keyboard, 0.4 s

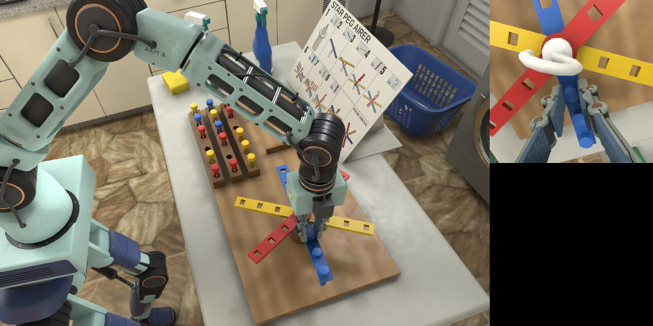R 84 721 415, 0 100 1, 97 0 23, 19. Base. Camera 843, -6 76 65, 100 8 0

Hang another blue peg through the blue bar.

> f3 x19
